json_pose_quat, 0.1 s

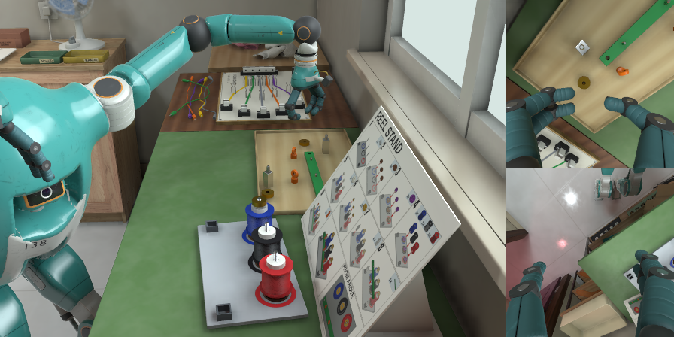R 379 -223 280, 0 0 -100, 0 100 0, 126, tips 0 -75 146, 12 74 147, -12 74 147. L 399 644 95, 0 -1 -100, -22 -98 0, 37, tips 0 28 130, 12 -27 130, -12 -27 130. Base. Camera 1009 -551 628, -49 74 -46, 84 54 -2
{"right": {"position": [0.379, -0.223, 0.280], "rotation": [0.001, 0.000, 1.000, 0.000], "gripper": 0.126, "thumb": [0.000, -0.075, 0.146], "index": [0.012, 0.074, 0.147], "middle": [-0.012, 0.074, 0.147]}, "left": {"position": [0.399, 0.644, 0.095], "rotation": [0.003, 0.994, -0.109, 0.003], "gripper": 0.037, "thumb": [0.000, 0.028, 0.130], "index": [0.012, -0.027, 0.130], "middle": [-0.012, -0.027, 0.130]}, "base": [0.000, 0.000, 0.000]}

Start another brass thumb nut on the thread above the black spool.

{"left": {"position": [0.396, 0.657, 0.084], "rotation": [-0.001, 0.994, -0.107, 0.003], "thumb": [0.000, 0.027, 0.130]}}
